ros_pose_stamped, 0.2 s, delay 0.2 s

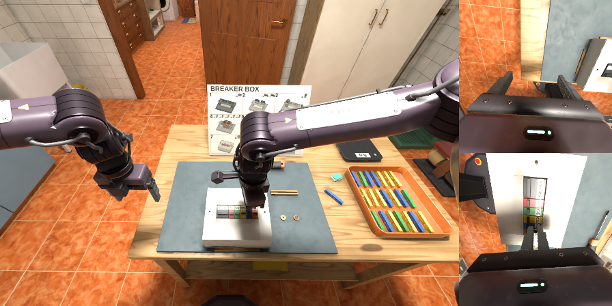R 408 -52 124, 0 0 -100, 99 16 0, 8. L 401 260 173, 0 0 -100, -1 -100 0, 95. Base. Camera 135 3 650, 67 1 -74, 1 -100 0
right_pose: {position: {x: 0.4085, y: -0.0516, z: 0.1238}, orientation: {x: 0.648, y: 0.761, z: -0.003, w: 0.000}}
right_gripper: {position: 0.0077}
left_pose: {position: {x: 0.4005, y: 0.2602, z: 0.1732}, orientation: {x: -1.000, y: 0.003, z: 0.000, w: 0.001}}
left_gripper: {position: 0.0948}
base: {forward: 0.0000, left: 0.0000, turn_left: 0.000}

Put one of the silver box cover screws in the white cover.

right_pose: {position: {x: 0.4046, y: 0.0077, z: 0.1245}, orientation: {x: 0.530, y: 0.848, z: 0.001, w: 0.001}}
right_gripper: {position: 0.0003}
left_pose: {position: {x: 0.4006, y: 0.2603, z: 0.1730}, orientation: {x: -1.000, y: 0.003, z: -0.001, w: 0.001}}
